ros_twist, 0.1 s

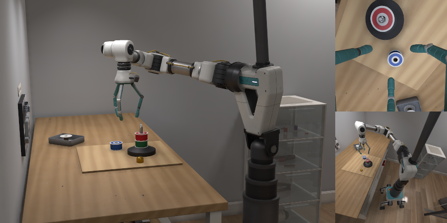R 501 -339 166, 0 1 -100, 96 -28 -1, 85, tips 0 -49 199, 43 25 199, -42 24 199. Base. Camera 1322 1380 538, -51 -84 -18, -86 52 -1

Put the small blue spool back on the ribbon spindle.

twist: {linear: {x: 0.057, y: -0.098, z: -0.175}, angular: {x: 0.00, y: 0.00, z: -0.36}}
gripper: {position: 0.086}
thumb: {thumb_x: 0.000, thumb_y: 0.000, thumb_z: 0.000}
index: {index_x: 0.000, index_y: 0.000, index_z: 0.000}
middle: {middle_x: 0.000, middle_y: 0.000, middle_z: 0.000}
cmd_vel: {linear: {x: 0.000, y: 0.000}, angular: {z: 0.00}}
